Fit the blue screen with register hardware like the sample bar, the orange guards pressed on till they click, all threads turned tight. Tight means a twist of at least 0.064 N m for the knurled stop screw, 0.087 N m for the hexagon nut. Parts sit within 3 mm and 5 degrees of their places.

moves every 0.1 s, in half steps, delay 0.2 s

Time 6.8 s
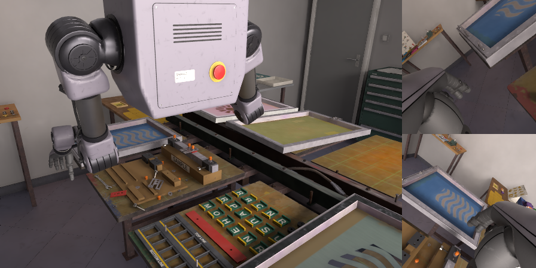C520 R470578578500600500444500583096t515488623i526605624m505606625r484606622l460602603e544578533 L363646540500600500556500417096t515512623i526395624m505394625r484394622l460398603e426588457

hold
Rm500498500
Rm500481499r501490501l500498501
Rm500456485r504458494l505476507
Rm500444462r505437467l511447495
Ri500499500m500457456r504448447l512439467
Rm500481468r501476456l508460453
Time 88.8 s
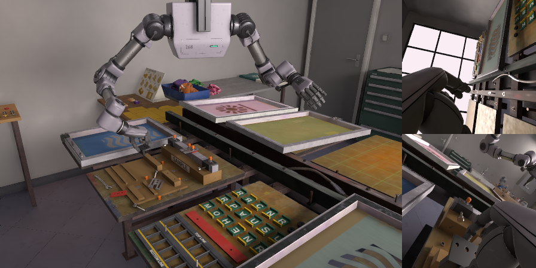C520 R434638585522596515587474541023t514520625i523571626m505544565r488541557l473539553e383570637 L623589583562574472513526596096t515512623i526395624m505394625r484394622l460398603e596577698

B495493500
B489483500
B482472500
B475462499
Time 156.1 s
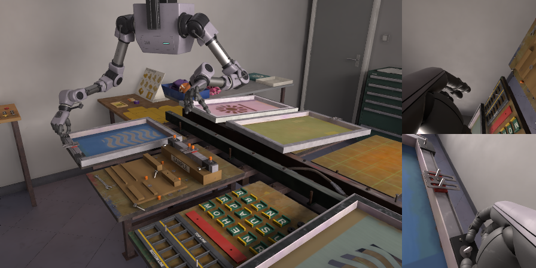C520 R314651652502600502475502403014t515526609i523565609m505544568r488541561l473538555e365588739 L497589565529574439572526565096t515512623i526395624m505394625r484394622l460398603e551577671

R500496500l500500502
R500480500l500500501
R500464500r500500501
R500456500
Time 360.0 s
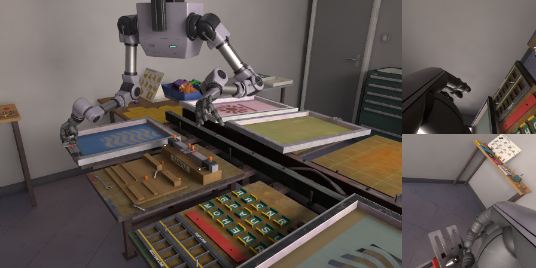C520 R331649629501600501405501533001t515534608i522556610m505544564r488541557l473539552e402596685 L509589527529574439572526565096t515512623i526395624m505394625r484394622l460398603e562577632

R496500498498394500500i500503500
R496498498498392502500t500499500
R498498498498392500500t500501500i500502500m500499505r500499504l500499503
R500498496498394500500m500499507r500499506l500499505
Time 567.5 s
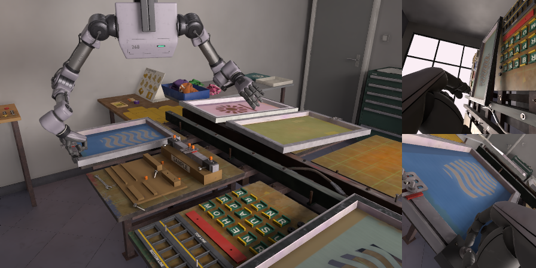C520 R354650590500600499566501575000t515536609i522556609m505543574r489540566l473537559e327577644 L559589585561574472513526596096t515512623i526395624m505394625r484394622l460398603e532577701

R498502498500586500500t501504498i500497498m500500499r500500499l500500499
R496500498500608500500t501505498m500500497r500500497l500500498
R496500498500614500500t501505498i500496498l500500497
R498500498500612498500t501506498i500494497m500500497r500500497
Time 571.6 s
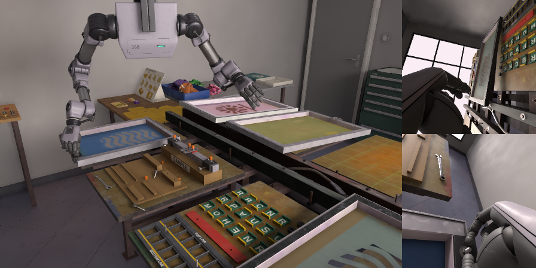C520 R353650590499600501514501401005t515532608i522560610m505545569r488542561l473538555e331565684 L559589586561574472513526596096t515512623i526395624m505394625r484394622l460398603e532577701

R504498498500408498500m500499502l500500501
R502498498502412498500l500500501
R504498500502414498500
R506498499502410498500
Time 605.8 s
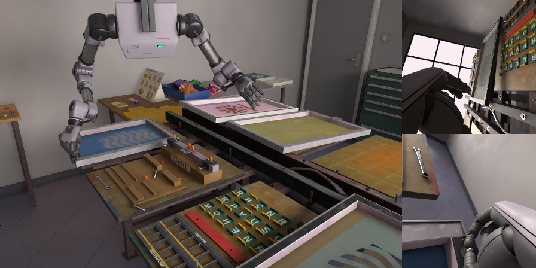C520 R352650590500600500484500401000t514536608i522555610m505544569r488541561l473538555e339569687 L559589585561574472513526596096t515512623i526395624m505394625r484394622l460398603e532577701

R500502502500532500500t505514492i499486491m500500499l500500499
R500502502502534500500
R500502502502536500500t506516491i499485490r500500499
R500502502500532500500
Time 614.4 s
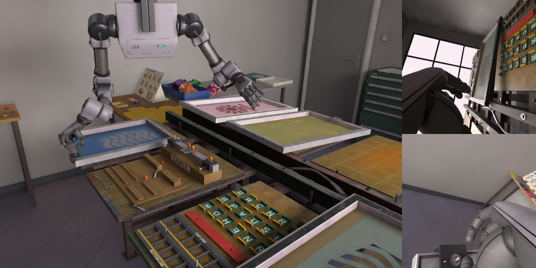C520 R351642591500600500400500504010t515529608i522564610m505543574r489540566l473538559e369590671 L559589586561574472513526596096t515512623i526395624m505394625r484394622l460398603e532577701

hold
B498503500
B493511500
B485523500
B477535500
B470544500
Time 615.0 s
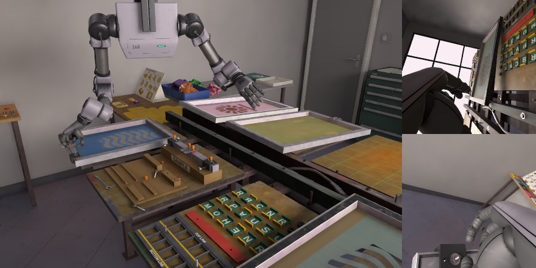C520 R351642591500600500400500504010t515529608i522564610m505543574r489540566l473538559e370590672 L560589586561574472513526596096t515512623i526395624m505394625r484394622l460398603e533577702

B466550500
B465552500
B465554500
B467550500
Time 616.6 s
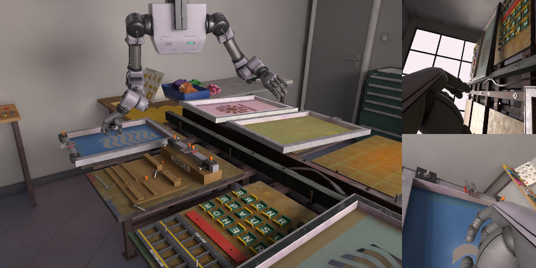C520 R386642629500600500400500504010t515529608i522564610m505543574r489540566l473538559e405590710 L594589624561574472513526596096t515512623i526395624m505394625r484394622l460398603e568577740

R547502468500446500500
R558502459500432500500
R566502456498422500500
R571502452498420500500
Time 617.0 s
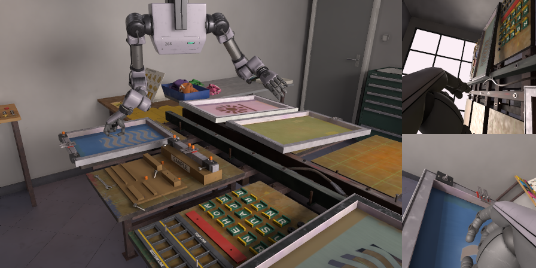C520 R392642626500600500401501483010t515529608i522564610m505543574r489540566l473538559e410590712 L595589624562574472513526596096t515512623i526395624m505394625r484394622l460398603e568577740

R571502450498416500500
R571502448498416500500
R573502450498416498500
R573502450498418498500
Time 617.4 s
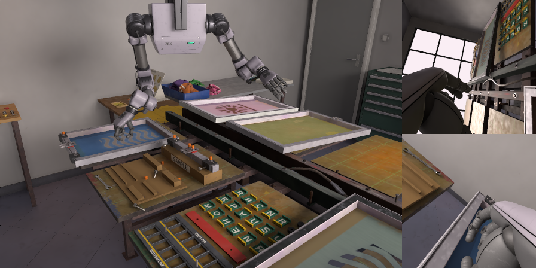C520 R405643616500600501426500433010t515529608i522564610m505543574r489540566l473538559e419589714 L595589624562574472513526596096t515512623i526395624m505394625r484394622l460398603e568577740

R571500450498418498500
R571500450498416498500
R571502450500416498500
R573502448500416498500
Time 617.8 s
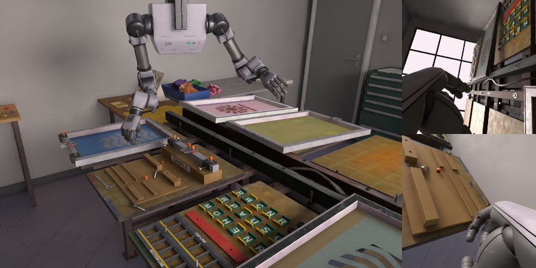C520 R420643606500600501475500403010t515529608i522564610m505543574r489540566l473538559e423590710 L595589624562574472513526596096t515512623i526395624m505394625r484394622l460398603e568577740

R571500448500418498500
R573500450500416498500
R573502450500414498500
R571502452500418498500
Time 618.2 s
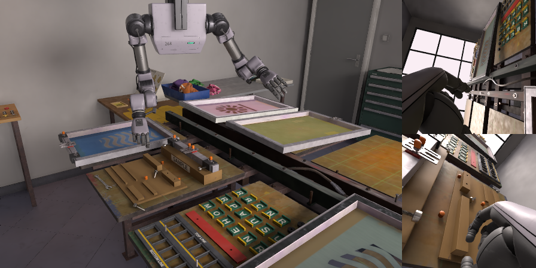C520 R435644596499600501532501405010t515529608i522564610m505543574r489540566l473538559e422594698 L595589624562574472513526596096t515512623i526395624m505394625r484394622l460398603e568577740

R566502454500422498500
R560502457500430498500
R539514473500454498500
R519524488500478498500
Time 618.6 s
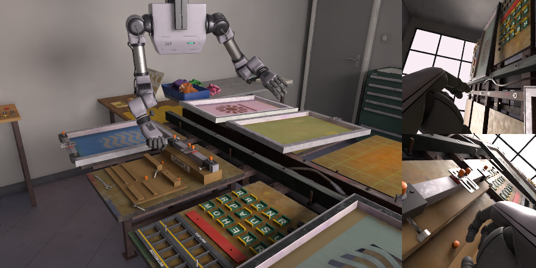C520 R449644586499600500579501439010t515529608i522564610m505543574r489540566l473538559e422596678 L595589624562574472513526596096t515512623i526395624m505394625r484394622l460398603e568577740

R504522498
R500508498500498500500
R500500498
hold
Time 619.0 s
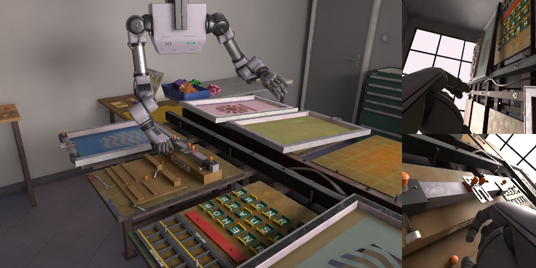C520 R454648582500600500590500457010t515529608i522564610m505543574r489540566l473538559e424595670 L595589625561574472513526596096t515512623i526395624m505394625r484394622l460398603e568577740

hold
hold
R500502500
R500516500
R500530500
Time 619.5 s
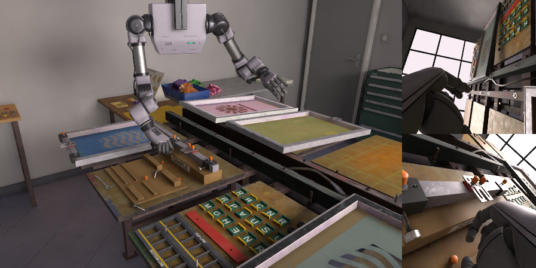C520 R454648582500600500591500458010t515529608i522564610m505543574r489540566l473538559e424595669 L595589624561574472513526596096t515512623i526395624m505394625r484394622l460398603e568577740

R500538500
R500538498
R500530498
R500522500
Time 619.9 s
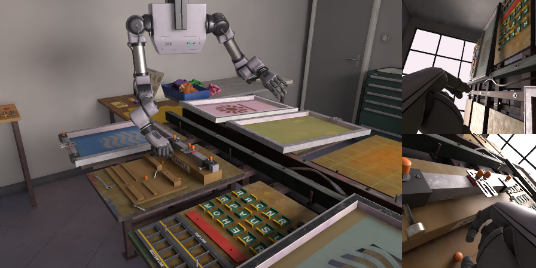C520 R454653582500600500591500458010t515529608i522564610m505543574r489540566l473538559e424595669 L595589624561574472513526596096t515512623i526395624m505394625r484394622l460398603e568577740

R500512502
hold
hold
hold
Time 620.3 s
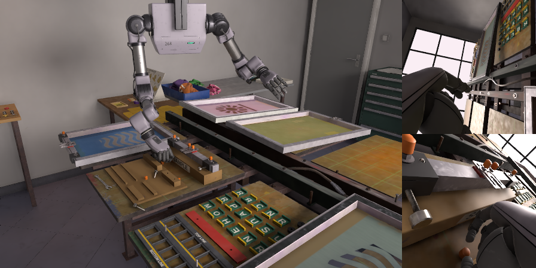C520 R454658582500600500591500458010t515529608i522564610m505543574r489540566l473538559e423595668 L595589624561574472513526596096t515512623i526395624m505394625r484394622l460398603e568577740

Rt500503500i500496500
Rt500505500i499495500
Ri500495500
Ri500495500
Rt500502500i500495500
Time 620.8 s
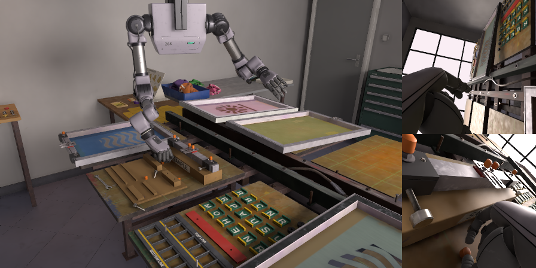C520 R454658582500600500591500458005t515532608i522561610m505543574r489540566l473538559e423595668 L595589624561574472513526596096t515512623i526395624m505394625r484394622l460398603e568577740

Rt500502500i500495500
Rt500503500i500494500
Rt500500499i500498499
Rt501503498i500497497m500500498r500500499l500500499
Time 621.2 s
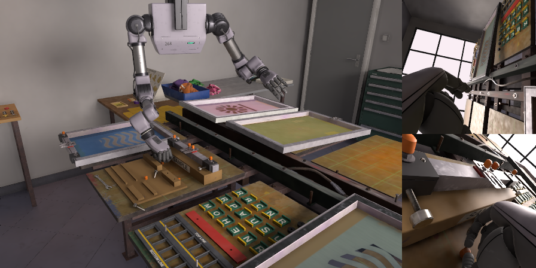C520 R454658582500600500591500458001t515534609i522556610m505543574r489540566l473538559e423595668 L595589624561574472513526596096t515512623i526395624m505394625r484394622l460398603e568577740

Rt501505497i500496496m500500497r500500497l500500497
R500496500m500500497
R500490500t501506498i499495498m500500497r500500497
R500484500m500500497r500500497l500500498
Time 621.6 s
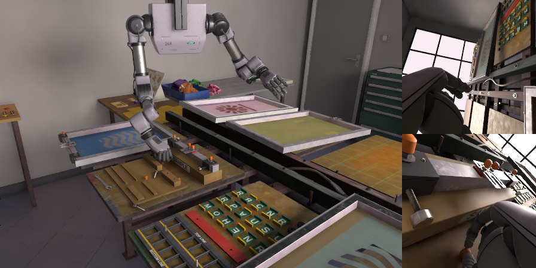C520 R454658582500600500591500458001t515533608i522555609m505543572r489540564l473538557e423595668 L595589624561574472513526596096t515512623i526395624m505394625r484394622l460398603e568577740

R500480500m500500497l500500498
R500474500m500500497r500500497l500500498
R500470500m500500497r500501497l500501498
R500476500
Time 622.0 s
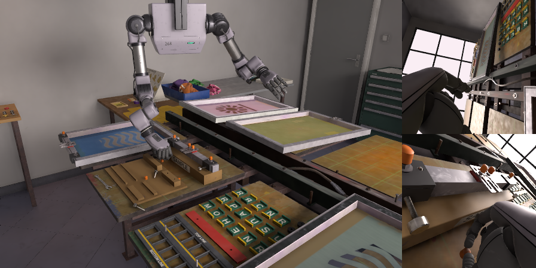C520 R454654582500600500591500458001t515534609i522555610m505543568r489540561l473538555e423595669 L595589624561574472513526596096t515512623i526395624m505394625r484394622l460398603e568577740

R500488498m500500497r500501498l500501498
hold
Rm500501498r500501498l500501498
R500500500
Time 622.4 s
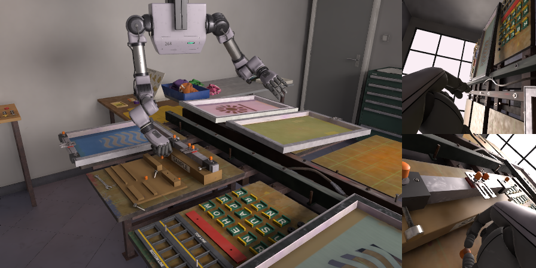C520 R454650582500600500591500458001t515534609i522555610m505544565r488541558l473539553e424595669 L595589624561574472513526596096t515512623i526395624m505394625r484394622l460398603e568577740

R500486500
R500464500
R498440502
R492418503
R469418511500492500500
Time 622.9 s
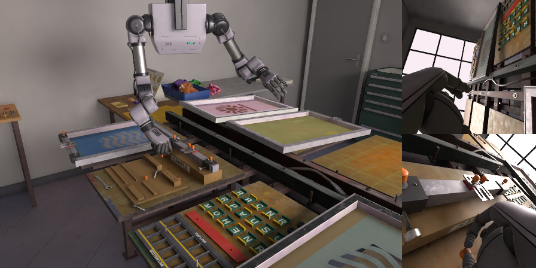C520 R454647582500600500591500458001t515534609i522555610m505544564r488542556l472539551e424595669 L595589624561574472513526596096t515512623i526395624m505394625r484394622l460398603e568577740

R434440522502478500500
R403468533502466500500
R388488538502462498500
R386498540502462498500
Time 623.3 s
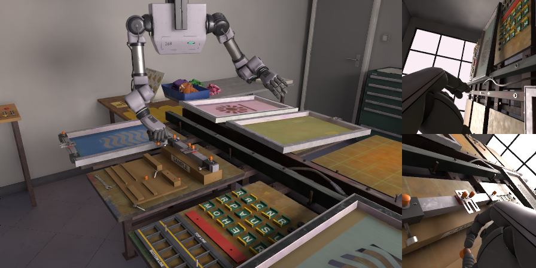C520 R448632584500600500593500463001t515534609i522555610m505544564r488542556l472539551e417596669 L595589624561574472513526596096t515512623i526395624m505394625r484394622l460398603e568577740

R386502540502464498500
R386502540500464500500
R386502540500464500500
R388502540502466498500
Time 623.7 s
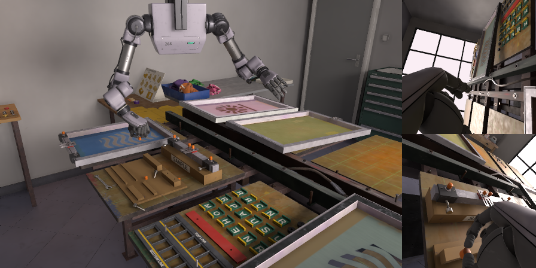C520 R426631592500600500599500489001t515534609i522555610m505544564r488542556l472539551e384589670 L595589624561574472514526596096t515512623i526395624m505394625r484394622l460398603e568577740

R390500538502466498500
R386500540502464500500
R388500540500464500500
R388500540500464500500
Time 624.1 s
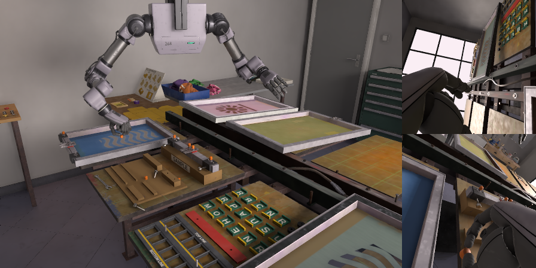C520 R403631600500600500599500514001t515534609i522555610m505544564r488542556l472539551e357572670 L595589624561574472514526596096t515512623i526395624m505394625r484394622l460398603e568577740

R388500538500464500500
R386500540502464500500
R388500540502464500500
R388500540500464500500
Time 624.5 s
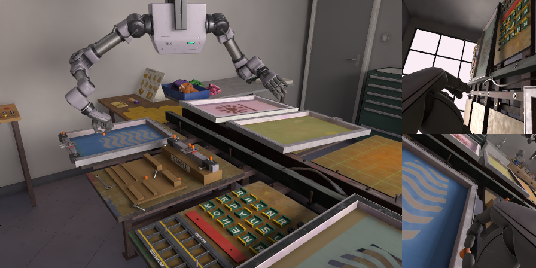C520 R380631608500600500592500539001t515534609i522555610m505544564r488542556l472539551e343552669 L595589624561574472513526596096t515512623i526395624m505394625r484394622l460398603e568577740

R390500538500464500500
R388500540502464500500
R390500538502464502500
R394506537500466502500
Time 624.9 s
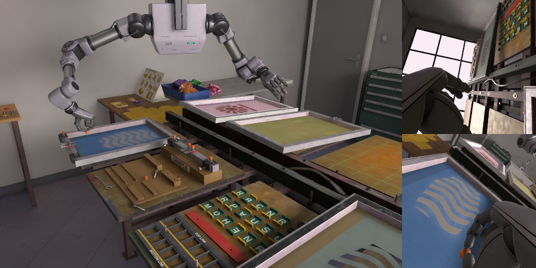C520 R357631617500600500580500561001t515534609i522555610m505544564r488542556l472539551e337540666 L595589624561574472513526596096t515512623i526395624m505394625r484394622l460398603e568577740

R402516535500468502500
R429530528500476500500
R469540511
R494538501
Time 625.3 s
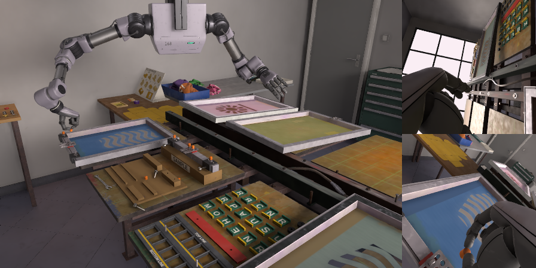C520 R334632624500600500563500578001t515534609i522555610m505544564r488542556l472539551e336538666 L594589624561574472513526596096t515512623i526395624m505394625r484394622l460398603e568577740

R504522498
hold
hold
hold
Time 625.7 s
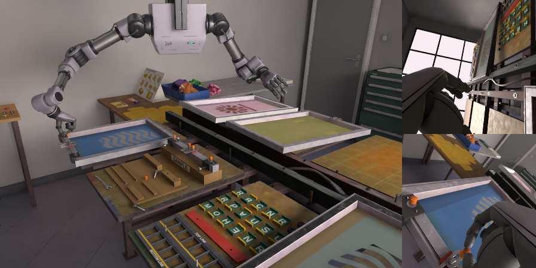C520 R331638626501600500559499581001t515534609i522555610m505544564r488542556l472539551e340548667 L595589624562574472513526596096t515512623i526395624m505394625r484394622l460398603e568577740

R500512500500500502500
R498522498t502506497m500501499r500501500l500501500
R500524498
R500518498
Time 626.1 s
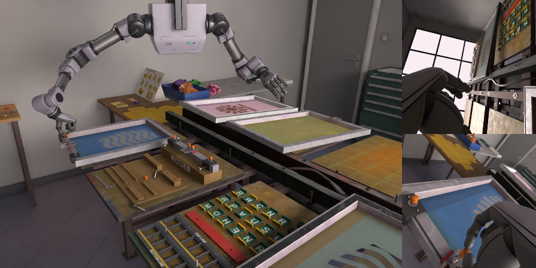C520 R330640626500600500559500581001t515534609i522555610m505544563r488542556l472539551e341549668 L594589624561574472513526596096t515512623i526395624m505394625r484394622l460398603e568577740

R500510502
R500508500
hold
hold
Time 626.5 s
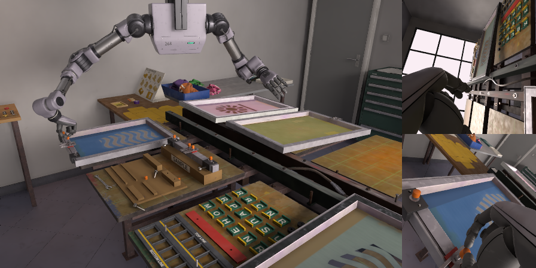C520 R330643626500600500559500581002t515534609i522555610m505545563r488543556l472540551e344554667 L595589624561574472513526596096t515512623i526395624m505394625r484394622l460398603e568577740

R500500500
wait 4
R500502500
hold
hold
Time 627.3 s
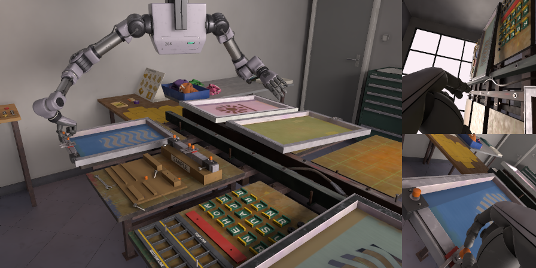C520 R330644625499600500559500581002t515534609i522555610m505545563r488543556l472540551e344555667 L595589624561574472513526596096t515512623i526395624m505394625r484394622l460398603e568577740

R500500500
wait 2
R500502500
R500506500
R500510500
R502512500
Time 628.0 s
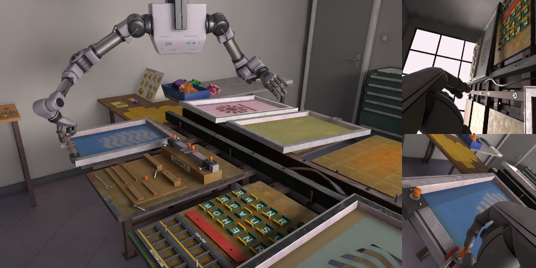C520 R330644626499600500559500581002t515534609i522555610m505545563r488543556l472540551e345555667 L595589624561574472513526596096t515512623i526395624m505394625r484394622l460398603e568577740

hold
hold
hold
hold
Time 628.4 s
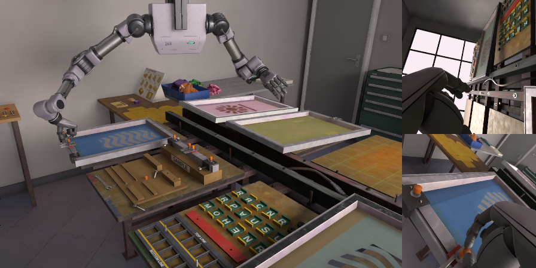C520 R331646626500600500559500581002t515534609i522555610m505545563r488543556l472540551e346558667 L595589624561574472513526596096t515512623i526395624m505394625r484394622l460398603e568577740

Rt501504498
Rt501502499i500498499
R498500500t500499500i500501500
hold
Rt500499500i500502500
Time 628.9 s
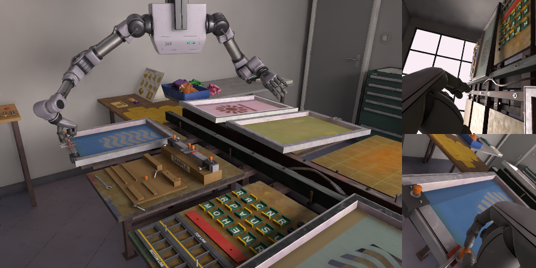C520 R331646626499600500559500581002t515533609i522555610m505545563r488543556l472540551e346557667 L595589624561574472513526596096t515512623i526395624m505394625r484394622l460398603e568577740

Rt500497500i501505500m500499503r500499503l500499502
Rt500496500i501506500m500498507r500499505l500499504
Rt500498500m500498507r500499505l500499504
Rm500499507r500499505l500499505
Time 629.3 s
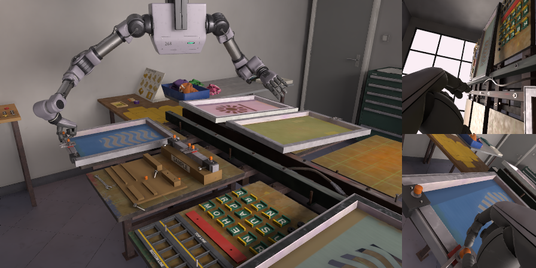C520 R330646626499600500559500581004t516532609i522558610m505545563r488543556l472540551e346558667 L595589624561574472513526596096t515512623i526395624m505394625r484394622l460398603e568577740

Rt500501500i500501499m500500505r500499505l500499504
Ri500500499r500499504l500499503
R498494496m500500502r500499503l500499502
R497488492m500500501
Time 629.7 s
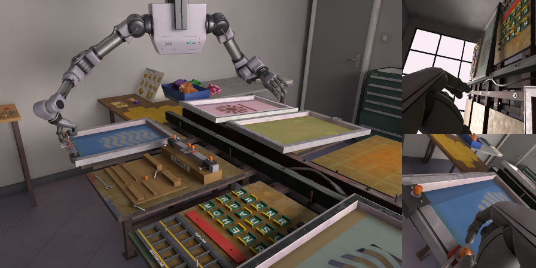C520 R330646626499600500559500581007t516530609i522562610m505543572r489541563l473539557e346558667 L595589624561574472513526596096t515512623i526395624m505394625r484394622l460398603e568577740

R492490481
R488498477
R494502481
hold
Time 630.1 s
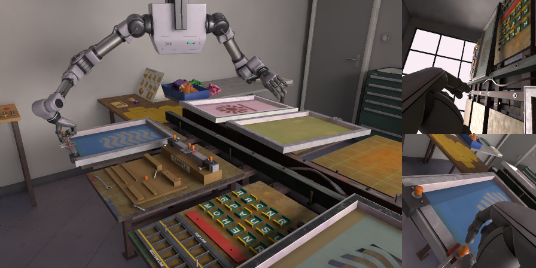C520 R329644624499600500559500581007t516531608i522562609m505543574r489540566l473538559e346557665 L594589624561574472513526596096t515512623i526395624m505394625r484394622l460398603e568577740

R500500500500498500500
hold
hold
R500504500
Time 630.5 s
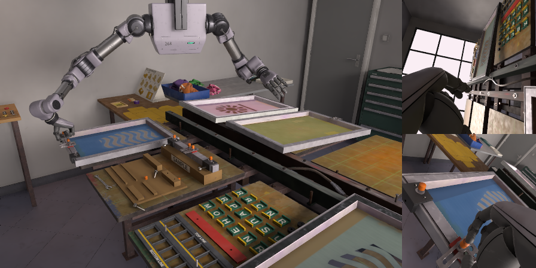C520 R328644622500600500559500581007t516531608i522562609m505543574r489540566l473538559e348559662 L595589624561574472513526596096t515512623i526395624m505394625r484394622l460398603e568577740

R500508500
R502508500
R502504500
R502506502i500500501
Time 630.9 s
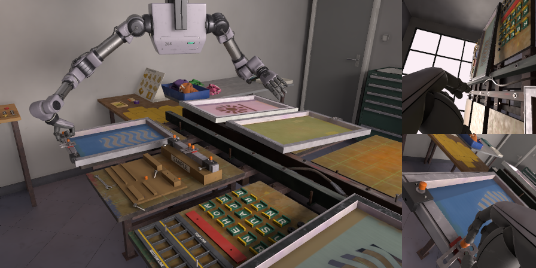C520 R329645622500600500558500581007t516531608i522562609m505543574r489540566l473538559e349560662 L595589624561574472513526596096t515512623i526395624m505394625r484394622l460398603e568577740

R504508502
R504510502
R506512503
R506514503i500502503
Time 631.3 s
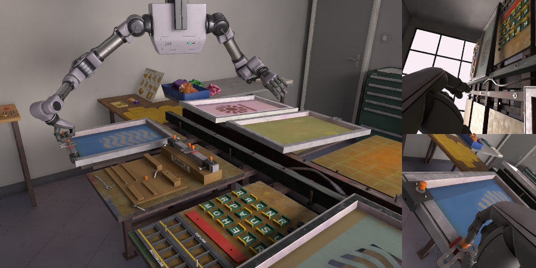C520 R329646622500600500558500581006t516531608i522561608m505543574r489540566l473538559e349561662 L594589624561574472513526596096t515512623i526395624m505394625r484394622l460398603e568577740

R506514503i500503504
R506516503i500504505
R508518503
R508518503i500505506
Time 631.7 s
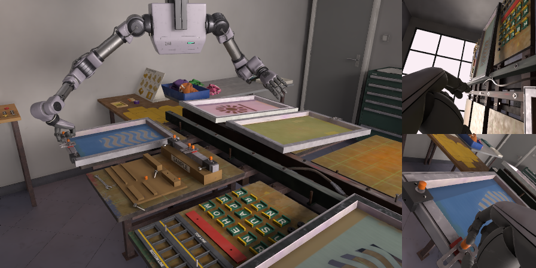C520 R329646622500600501558499581005t516531608i522560607m505543574r489540566l473538559e350561662 L594589624561574472513526596096t515512623i526395624m505394625r484394622l460398603e568577740

R508520503i500506507
R508522503
R510524505i501508508
hold
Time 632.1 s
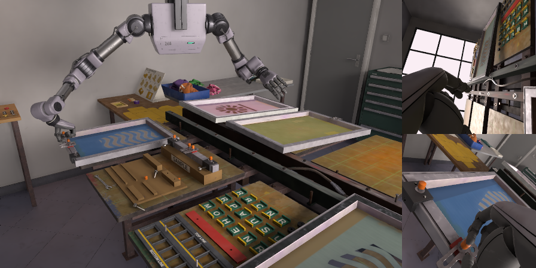C520 R329646622499600501558499581005t516531608i522559606m505543574r489540566l473538559e350561662 L594589624561574472513526596096t515512623i526395624m505394625r484394622l460398603e568577740

Ri501509509
Ri501511510
hold
R508522503i501512510
R506518501i501512510
R504512500i501513510
R502508500
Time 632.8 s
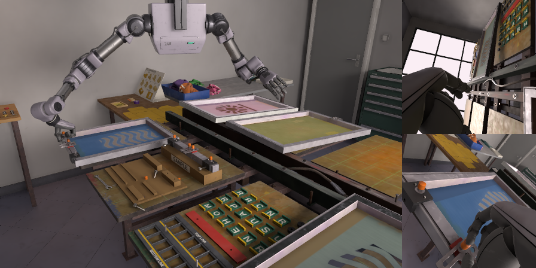C520 R329646622499600502558499581005t516531608i522559607m505543574r489540566l473538559e350561663 L594589624561574472513526596096t515512623i526395624m505394625r484394622l460398603e568577740

R502506500
R502504500i501511506
R500504500
R502500502
